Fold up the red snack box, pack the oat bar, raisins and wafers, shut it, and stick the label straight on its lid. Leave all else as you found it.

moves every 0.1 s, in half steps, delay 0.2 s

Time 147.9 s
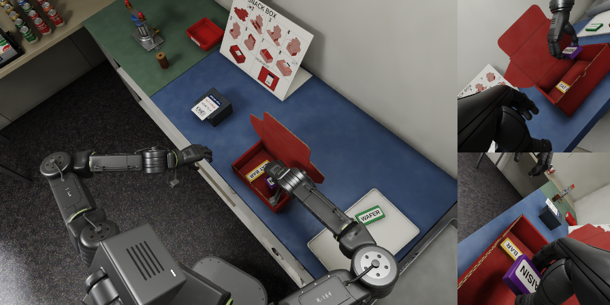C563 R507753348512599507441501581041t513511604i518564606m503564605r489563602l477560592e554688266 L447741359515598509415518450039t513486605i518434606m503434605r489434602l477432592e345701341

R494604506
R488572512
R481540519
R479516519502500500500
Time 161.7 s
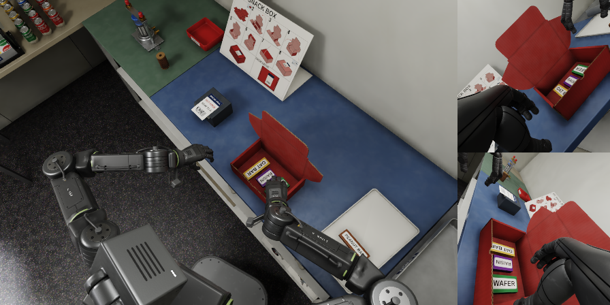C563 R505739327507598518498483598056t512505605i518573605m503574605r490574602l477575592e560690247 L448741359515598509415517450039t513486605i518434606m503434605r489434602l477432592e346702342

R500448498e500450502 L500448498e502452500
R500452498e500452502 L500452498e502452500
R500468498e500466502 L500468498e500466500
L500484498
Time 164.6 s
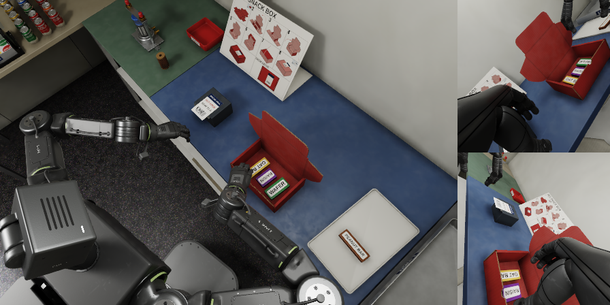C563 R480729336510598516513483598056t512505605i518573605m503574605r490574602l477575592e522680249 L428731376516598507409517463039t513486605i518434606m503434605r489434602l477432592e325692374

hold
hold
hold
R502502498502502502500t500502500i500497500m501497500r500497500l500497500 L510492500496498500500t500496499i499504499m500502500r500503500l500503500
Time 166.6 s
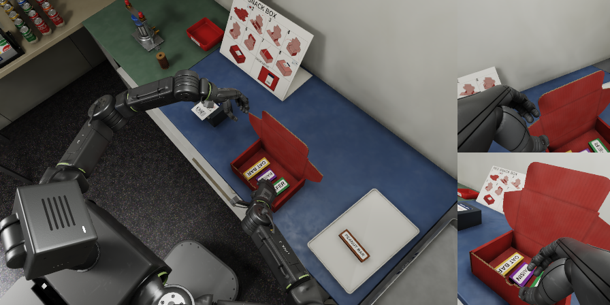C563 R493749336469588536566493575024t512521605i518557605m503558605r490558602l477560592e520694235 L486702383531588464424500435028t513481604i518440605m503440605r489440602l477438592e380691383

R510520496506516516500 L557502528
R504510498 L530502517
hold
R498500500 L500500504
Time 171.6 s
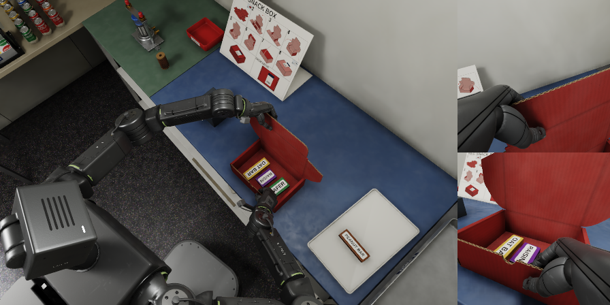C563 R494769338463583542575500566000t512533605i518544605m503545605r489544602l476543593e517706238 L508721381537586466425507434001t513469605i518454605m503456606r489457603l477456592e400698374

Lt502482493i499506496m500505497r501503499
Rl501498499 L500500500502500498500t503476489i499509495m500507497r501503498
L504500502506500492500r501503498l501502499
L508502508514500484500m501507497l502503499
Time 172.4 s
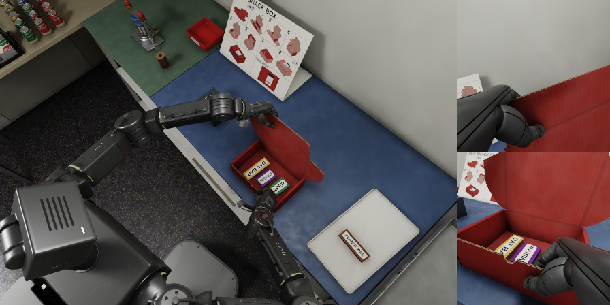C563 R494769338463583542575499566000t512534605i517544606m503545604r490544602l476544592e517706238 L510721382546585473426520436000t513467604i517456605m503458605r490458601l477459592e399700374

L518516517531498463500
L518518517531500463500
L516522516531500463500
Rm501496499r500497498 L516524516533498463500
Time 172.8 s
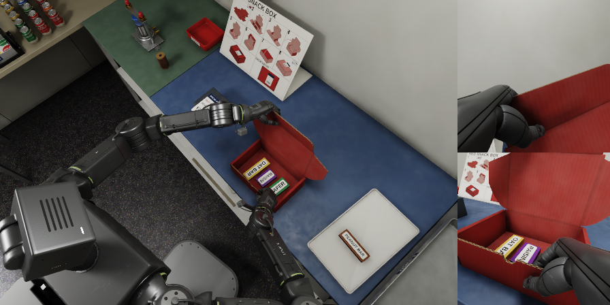C563 R494769338463583542575499566000t512534605i517544606m503545604r490544602l476544592e517706238 L514722385562577487432544441000t514467604i516456604m503458605r490458601l477459592e396707372

L514526514533498463500
L512526512533498463500
R500508498 L508526510531498463500t500480491m501507496r500501500l500501500
L506524506531498463500
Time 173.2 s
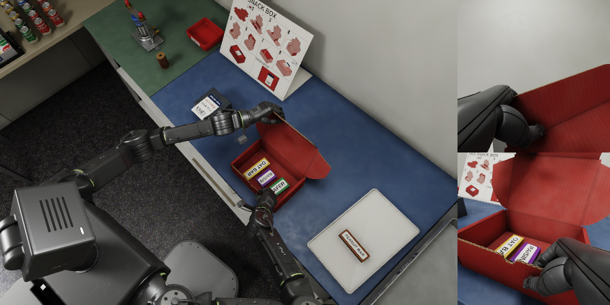C563 R494769338463583542575499567000t512534605i517544606m503545605r489545602l476544592e517706238 L517723388577564500443567452000t514466603i516456605m503458605r490458601l477459592e396717367

L502522504531498463500
L500522500531498463500
L498520498529498463500
L498520498527498465500
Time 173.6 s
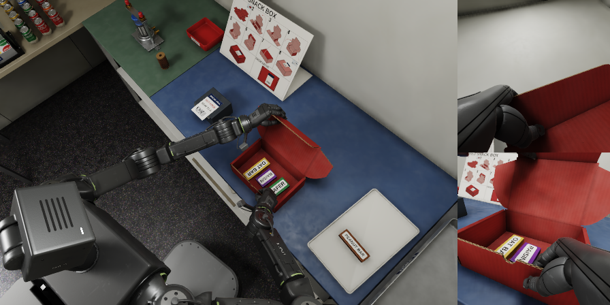C563 R494769338463583542575499567000t512534605i517544606m504545605r489545602l476544592e517706238 L518725389588547509459585466000t513466603i516455605m503457605r489458602l476459592e399727356

L498516498523498473500
L498514498517498480500e523494483
L498510500508498488500e512494492
Lt500482492i500513495m501509495r501503499l502503499e508496496
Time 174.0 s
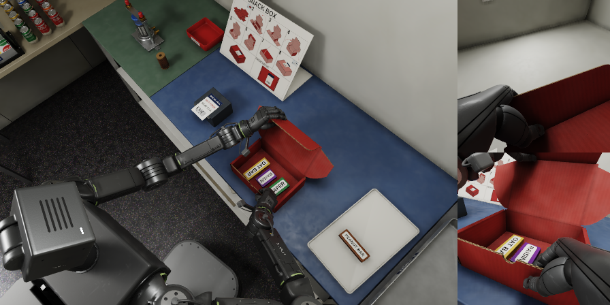C563 R494769338463583542575499567000t512534605i517544606m504545605r489545602l476544592e517706239 L518726389595528515475595480000t513466603i516455605m503457605r489458602l476458592e405731347

L498508500500498496500
Rt502525488r501498499l502498499
hold
hold
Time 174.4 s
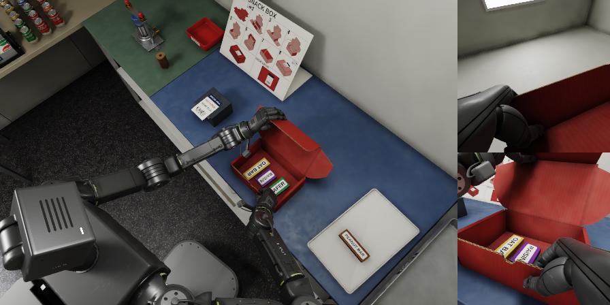C563 R494769338463583542575499567000t512534605i517544606m504545605r489545602l476544592e517706238 L518726389596524516479596482000t513466603i515455605m502457605r490457602l476458593e406730346

R500500500500500500500
hold
hold
hold
R498500500500500500500
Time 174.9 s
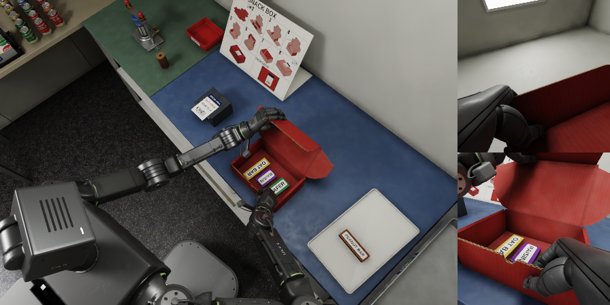C563 R494769338464583542574499567000t512534605i517544606m504545605r490545602l477544592e517706239 L518726389596524517479596482000t513466603i515455605m502457605r490457602l476458593e406730346

hold
Lt499482492i502513494
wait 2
Li499511495r500502499
hold
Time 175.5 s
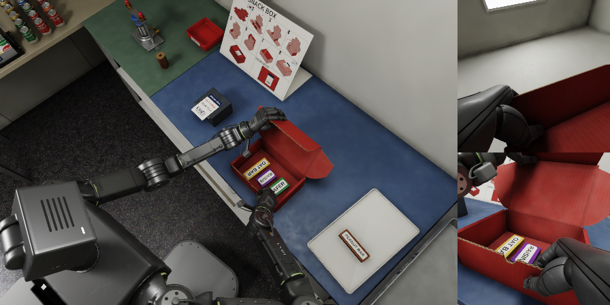C563 R494769338463583542574499567000t512534605i517544606m504545605r490545602l477544592e517706238 L518726389596524517479596482000t513466603i518455605m502457605r490458602l476458593e406730346

hold
Rt502520491i500489495m500497498r500498499l501498499 L496504500496500504500t499486494i498508496m501508496l501502499
Rt501508497i500496498m500499499r500499500l500499500 L494502498492500508500t500495498i499503499m501503499r500501500l501501500
Rt500499500i500501500m500501500r500501500l500501500 L494500496492500510500t500501500i501500500m500499500r500499500l500499500
Rt500499500m500501500 L492500496492500508500t500501500i501499500r500499500l500498500
Rt500499500i499502500m500502500r500502500l500502500 L490498496494498506500t500502500i501499500m500499500r500498500
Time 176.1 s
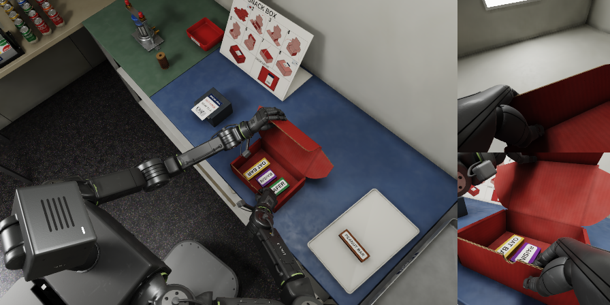C563 R494769338463583542574499567000t512534605i517545606m503545605r490545602l476544592e517706238 L518726389595526516477596481000t513466603i518454605m502457606r489457602l476458593e405731346

Rt500498500i499502500m500503500r500503500l500502500 L482494493494498506500t500502500i500498500m500498500r500498500l500498500
Rt500495499i499506499m500505500r500505500l500505500 L462484491490500510500t500505500i500496499m500494499r500494499l500496500
R498498500t500490499i500510499m500510500r500508500l501514500 L440474486486500514500t500511500i500489499m500486499r500489500l500485499
R500494498502502502500t500487500i501513500m500512500r500511500l502518499 L421462480484500516500t500513501i500485499m501486500r500486500l500482499
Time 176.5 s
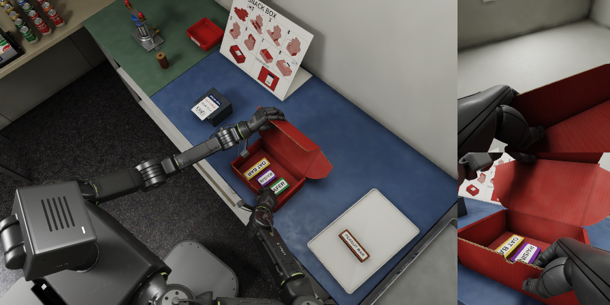C563 R494769338464583542574499567003t512531605i516547606m503548605r490547602l476546592e517706238 L517726388594530516473594477003t513468604i519451606m502454606r489455603l476455593e402733347

R500488494502502504500t500491500r500509500 L405454475483502518500t499513501i499487499m501491500l501488499
R504472490502502504500r500506500l501507499 L391448477484504516500t499509501i498493500m501497500r500494500l501495499
R506456488i501501500m500501500l499500500 L380448483482508513500t500502500i499501501
R508446486502500502500 L374462506478516509500t500498500i499504501l500499500
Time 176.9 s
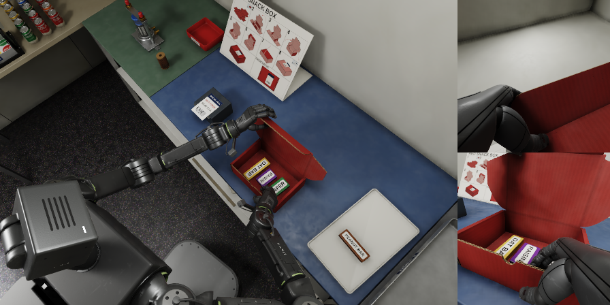C563 R494768338463583542575500566028t512520605i517560605m503560605r490558602l478563591e517706238 L506721386591540513466589470030t513481604i519437604m503440605r489441602l476438592e388737352

R512442484504500502500 L373480532472526505500
R525442481508502506500l500499500 L382494553466530503500i500502500
R539446475514502512500 L396502561462528503500
R551454467520504517500 L424510558458522505500
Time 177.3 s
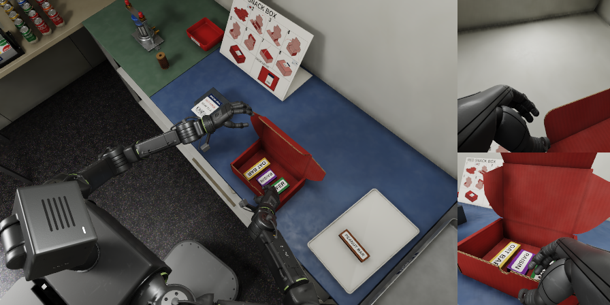C563 R496761336462582543575500566030t512518604i518561605m503561605r490561602l477564591e518701234 L486714385589546502458583463031t513483605i517439605m503439605r489439602l477437592e366732365

R559460464523504519500 L454516553454516507500
R563466462525504521500 L483520544452510511500
R565468462527504521500 L501522536452508511500
R565470462527504521500 L511524532452506513500
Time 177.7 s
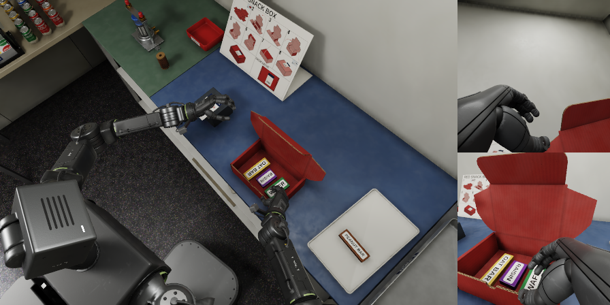C563 R503752332457574551576500564030t512518604i518561605m503561605r490561602l477563591e518696224 L473716394587545479450572451030t513482605i518439605m503439605r489439602l477437592e351714376

R565470462525504521500 L515524530454504513500
R565468466525504521500 L517524531454504513500
R567468470525506523500 L517526529454504513500
R571468480525506523500 L517526529454504513500
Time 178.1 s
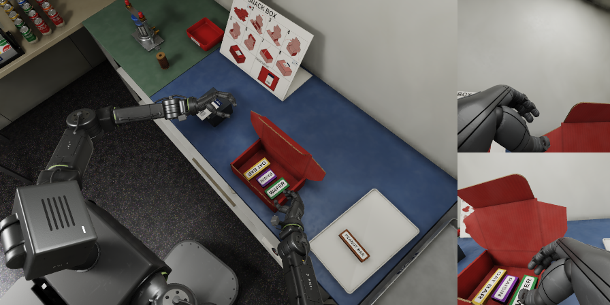C563 R514747326450560562578500563030t512518604i518561605m503561605r490561602l477563591e515693215 L474720399582542463444552436030t513482605i518439605m503439605r489439602l477437592e355702382

R576470490523508525500 L517526529454502513500
R580470506519508525500 L517526531454502513500
R581470520517508527500e513510534 L517526529454504513500
R583472530515508524500e515516544 L517526529454504513500
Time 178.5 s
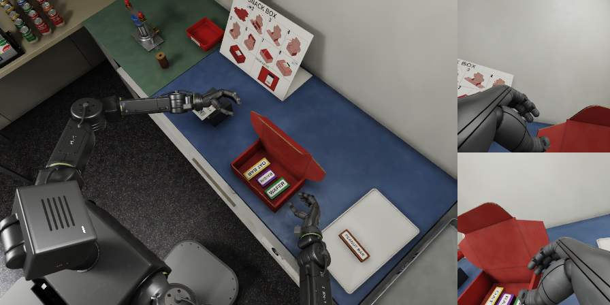C563 R526741323445544571580502560030t512518604i518561605m503561605r490561602l477563591e514692212 L477724404579536450439530426030t513482605i518439605m503439605r489439602l477437592e363693385

R581472536513508524500 L517526529454504513500
R581472536511510524500 L517526527454504511500
R575474536511510522500 L517524523458502511500
R559478528509508518500 L518518511468502507500
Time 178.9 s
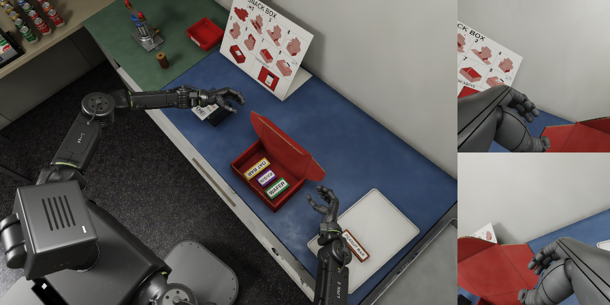C563 R540736327443528577581508557030t512518604i518561605m503561605r490561602l477563591e516694218 L481729408575526439436505423030t513482605i518439605m503439605r489439602l477437592e374688385

R541484519506506514500 L518512499480502505500
R522490511 L514506492
L506502492496500502500
hold
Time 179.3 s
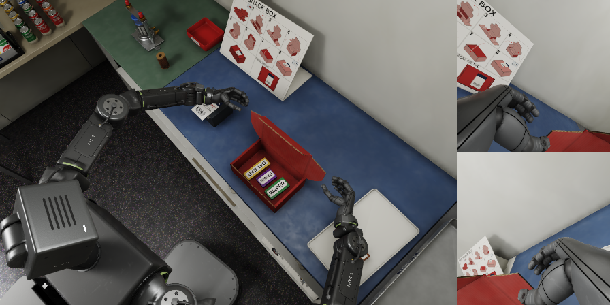C563 R551733332443517581582515555030t512518604i518561605m503561605r490561602l477563591e519695226 L484732411573517434435486425030t513482605i518439605m503439605r489439602l477437592e383689382

hold
hold
hold
Le498512498
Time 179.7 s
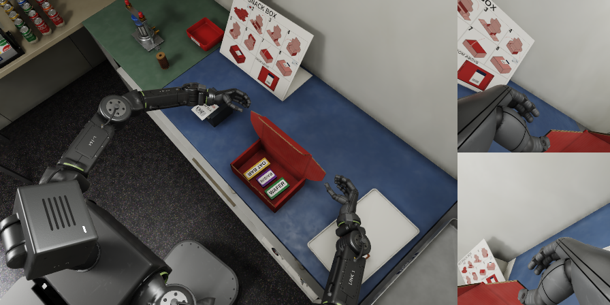C563 R552732333444516581583516554030t512518604i518561605m503561605r490561602l477563591e519695227 L485732410573516433435484425030t513482605i518439605m503439605r489439602l477437592e385689382

Le492520498
Le488532498
Le490536498
Le490536496
hold
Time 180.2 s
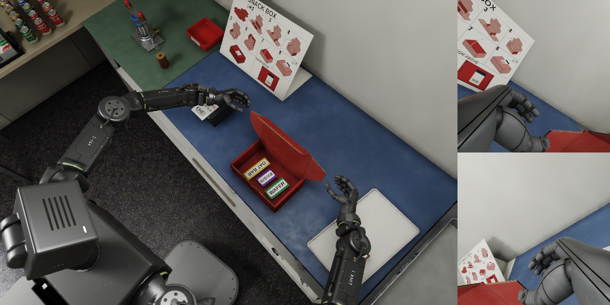C563 R552732333444516581583516554030t512518604i518561605m503561605r490561602l477563591e519695227 L485732410573516433435484425030t513482605i518439605m503439605r489439602l477437592e383692382

hold
hold
hold
hold
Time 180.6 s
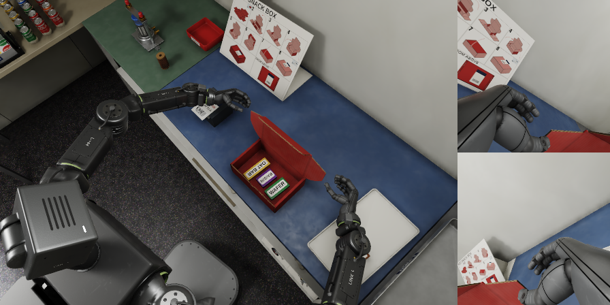C563 R552732333444516581583516554030t512518604i518561605m503561605r490561602l477563591e519695227 L485732410573516433435484425030t513482605i518439605m503439605r489439602l477437592e381696382

hold
Re498510502
hold
Re496522502
hold
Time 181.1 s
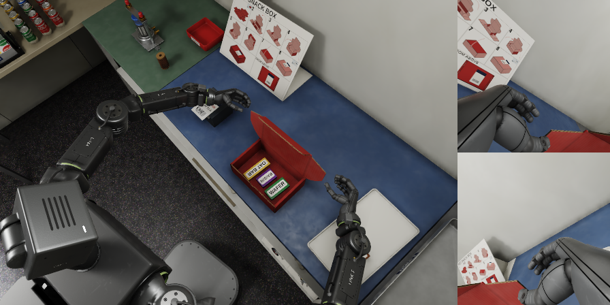C563 R552732333444516581583516554030t512518604i518561605m503561605r490561602l477563591e519695227 L485732410573516433435484425030t513482605i518439605m503439605r489439602l477437592e381696382

hold
hold
hold
hold
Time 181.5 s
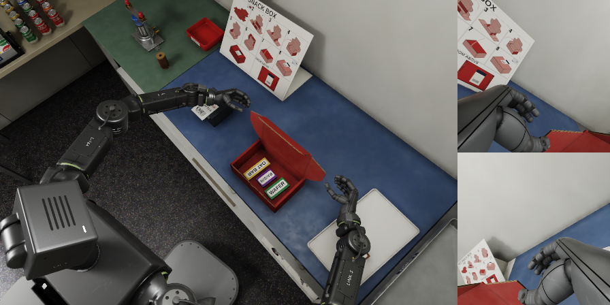C563 R552732333444516581583516554030t512518604i518561605m503561605r490561602l477563591e518697227 L485732410573516433435484425030t513482605i518439605m503439605r489439602l477437592e381696382

R492498504502500498500 L500500492500500498500
R486500510504500496500 L504500484502498496500
R477502521504498496500 L513502472
R469504533504498496500 L523504463504498496500
R463508543 L533508457
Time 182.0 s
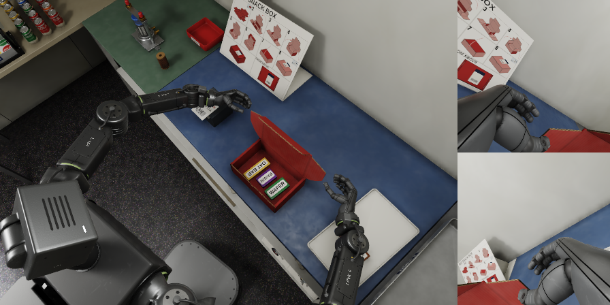C563 R551732334444516581583514554030t512518604i518561605m503561605r490561602l477563591e518698227 L486733409573516434436485425030t513482605i518439605m503439605r489439602l477437592e381696382

R461508549502500498500 L541510455
R463508549 L543508455500500498500
R465508547 L541508459
R471506537 L531506467
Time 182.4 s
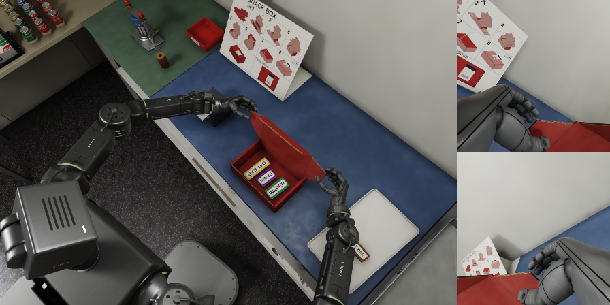C563 R546734341444515581583512555030t512518604i518561605m503561605r490561602l477563591e518701230 L492734402574516434436487424030t513482605i518439605m503439605r489439602l477437592e382699381

R477502525 L521502477
R486500514 L510500486
hold
hold
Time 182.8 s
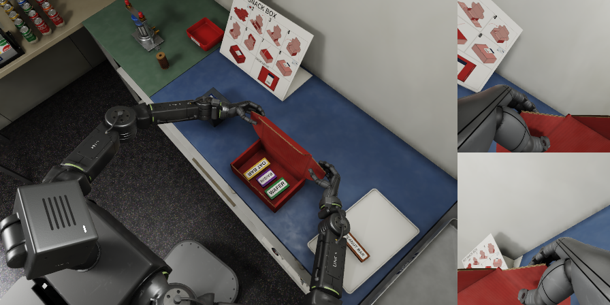C563 R542735347444515581583512555030t512518604i518561605m503561605r490561602l477563591e518704234 L498735397574515434436487425030t513482605i518439605m503439605r489439602l477437592e386701379

hold
hold
R496498500500506498500t501505500i500495500m500496500r500495500l500494500 L496498498500494500500t500495500i500505500m500505500r500506500l500505500
R496498498500510498500 L496498496502490500500
R496498498498512498500i500495500m500496500r500495500l500495500 L496498496502488500500t500495500i500505500m500505500r500506500l500505500
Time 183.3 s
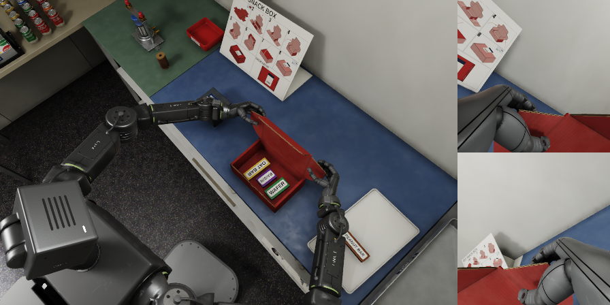C563 R541735348444515581583512555030t512518604i518560605m503561605r490561602l477563591e518704234 L498735397574515435436487424030t513482605i518439605m503439605r489439602l477437592e387701379

R496498496498510498500t500504500i500494500m500496500r500495500l500495500 L494498498502490500500t500495500i500505500m500505500r500506500l500505500
R496498498498510498500i500495500m500496500r500495500l500495500 L494498498500490502500t500496500i500505500m500505500r500506500l500505500
R496498498500512500500t500503500i500494500m500496500r500495500l500495500 L496498498500488502500t500495500i500505500m500505500r500506500l500505500
R492498498500522498500t500504500i500494500m500495500r500495500l500495500 L496498494502478502500t500495500i500505500m500505500r500506500l500505500
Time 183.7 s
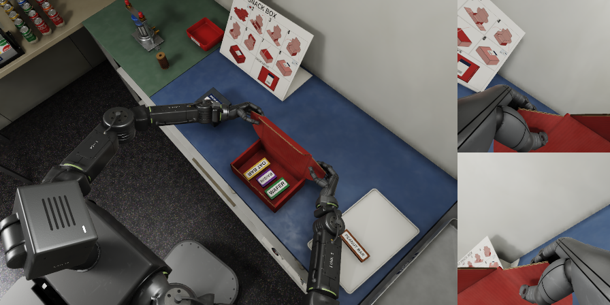C563 R541735348449517584586512550017t513524604i518553606m503555605r490554602l477555591e517705233 L498735397578516439441488420016t513475605i518446605m503446605r489447603l477444592e384702379

R488498498498534498500t500504500i500494500m500495500r500495500l500495500 L494498492504466502500t500495500i500505500m500505500r500506500l500505500
R484498496498542496500t500504500i500494500m500495500r500495500l500495500 L490498488506458502500t500495500i500505500m500505500r500506499l500505500
R482498491498548494500t500504500i500495499m500495500r500495500l500498500 L486496486506454500500t500498500i500506500m500505500r500502499l500505500
R482498487500550492500t500499500i500496499m500495500r500495500l501501500 L484496484506452498500t500498499i500504500m500501500r501502499l500501500e482616433
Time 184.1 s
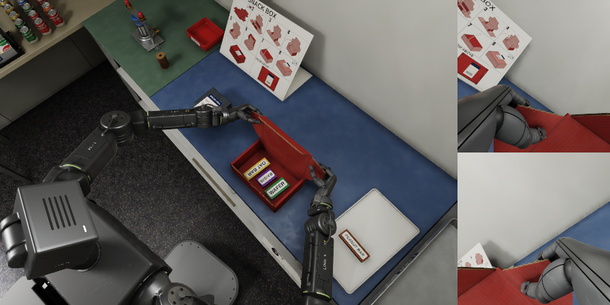C563 R541735348461518590592511537007t513528604i518546606m503549605r490547602l476549592e515710230 L498735396585518451452488413005t513470605i518452606m503453605r489454603l477450592e380706379

R482498485502550492500t500499500i500499500m500495500 L484496484508450496500t501489496i500504498m500501499r501503499l500502499e496612422
R480498485504550490500t500507498i499497499m500500499r500499499l500499500 L484498484508448496500t502480492i499507496m500503498l501502499
R478498487504550490500t501517494i499492497m500499498r500498499l500499500 L484498484508448494500t503475489i499509495m501505497r501504498
R474498489504552490500t502525489i499488494m500497497 L485498480508448494500i499508496
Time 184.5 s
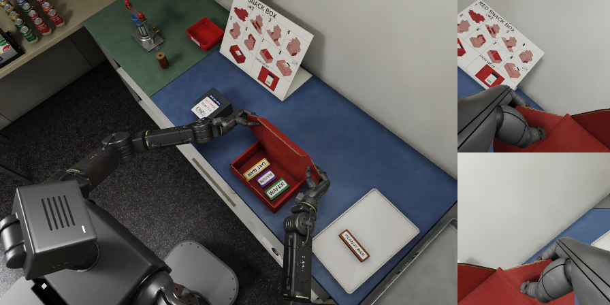C563 R539735346487519597599507512004t513527605i518544606m503543605r489543603l477549592e506724228 L497735394595520475476492403000t513469605i518457605m503456605r489455603l476452592e376724370

R472498489506552492500t503525489i499489495l500499500 L485500478506448492500i499509496
R470498491506552492500r501497499 L485500476506450492500e537556411
R468500491508550492500 L485502472506450492500e540544415
R458502495508550492500t502523490r501496498l500499500 L487504462506450492500e546536415
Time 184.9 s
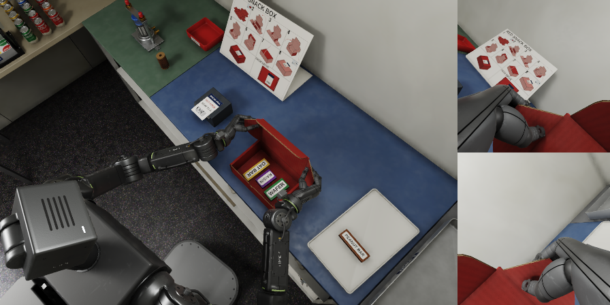C563 R536735345516517597599502484000t513530604i520541605m503543603r489543602l477548592e493738233 L495735392598518504504497400000t513468604i516457604m504456604r490455602l477452592e379738355

R448506499508550492500 L489506450504450492500e549528413
R438512496506542494500 L486514442504456492500
R434520490506534494500t502521491i496488494m501496498l501498499e411534539 L480520437504466492500t502479490m500506497
R436528482506520494500e416530512 L472528441504480492500
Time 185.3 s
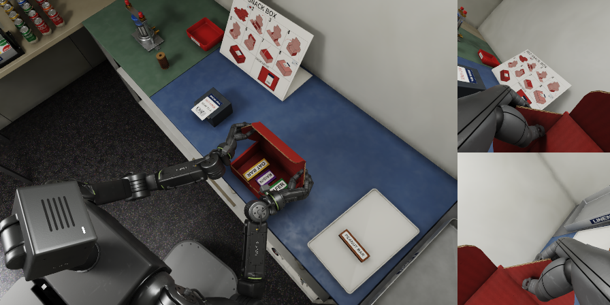C563 R531735343543513589590499457000t513532604i520542605m503544604r490544603l477548592e479748242 L492735387594513532532501405000t513466604i516456605m504455605r490454603l477452592e386745341

R443536476506508494500t501519492i496485493m501495498r501494497l500499500e428522488 L466536447504492492500t501481491i501512494m500508496r500506497
R449546475504502496500e449514471 L465546453
R455552477504498496500 L467552457502502496500
R461558479 L473556461502502496500i497510496r501505498
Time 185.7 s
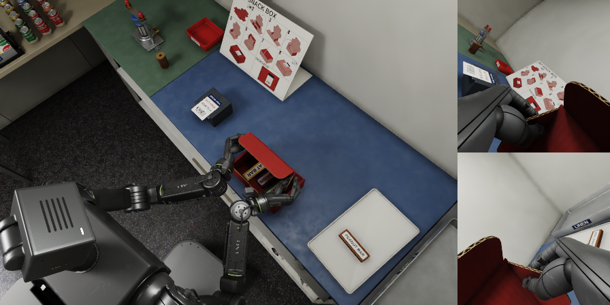C563 R522739338554508584584498446000t514533604i518544606m504545604r490545603l477546591e466753245 L486739379589508544544502410000t514466604i519455605m504454605r489455602l477454591e386748332

R467558481502496498500m500493497l500499500 L477556467504502496500
R474550487502498498500 L485546474
R482538493 L491536482i499512495
R488524500 L496522488
